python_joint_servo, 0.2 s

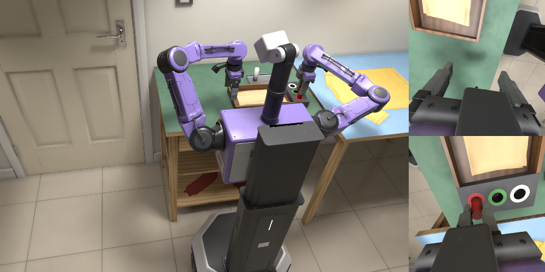R joints 112 77 83 115 -35 -126 -5, 433 -341 85, -1 0 -100, 100 -2 -1, 23. L joints 146 20 58 107 -14 -89 -1, 401 38 141, 0 0 -100, -100 3 0, 94. Torso joints 577. Base. Camera -820 470 1087, 70 -19 -69, -20 -98 6
right.servo_j([1.948, 1.341, 1.454, 2.000, -0.604, -2.207, -0.094])
right.gripper.move(0.023)
left.servo_j([2.552, 0.356, 1.019, 1.864, -0.251, -1.551, -0.026])
left.gripper.move(0.094)
torso.move(0.577)
base.move(0.000, 0.000, 0.000)

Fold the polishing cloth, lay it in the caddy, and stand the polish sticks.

right.servo_j([1.932, 1.349, 1.449, 2.008, -0.636, -2.176, -0.115])
right.gripper.move(0.000)
